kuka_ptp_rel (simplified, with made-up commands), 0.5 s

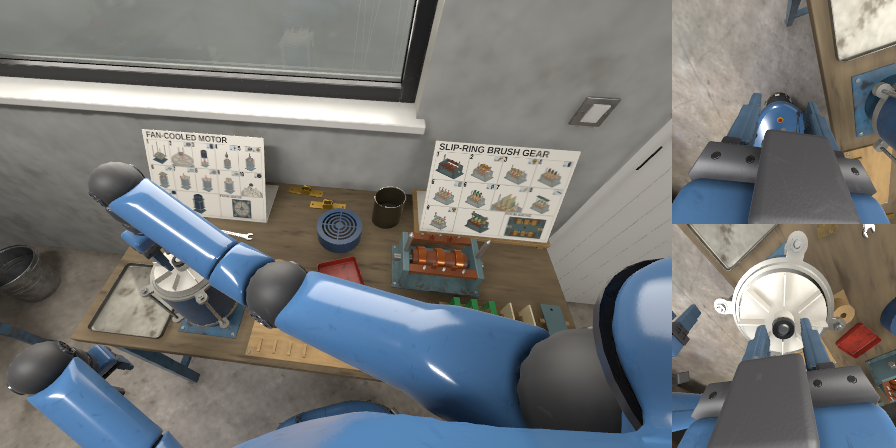R joints -48 58 52 0 -109 1, 515 258 296, 1 1 -100, 72 -69 0, 43. L joints 42 -6 122 0 -107 0, 333 443 134, 13 12 -98, 67 -75 0, 58. Torso joints 745. Base. Head -13 53. Camera 103 -16 863, 59 -13 -80, -22 -98 0

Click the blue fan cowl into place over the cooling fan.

R: PTP_REL {A1 7.68, A2 -5.81, A3 13.37, A4 -0.32, A5 -1.98, A6 -27.75}
L: PTP_REL {A1 0.00, A2 0.06, A3 -0.10, A4 0.00, A5 0.01, A6 0.00}
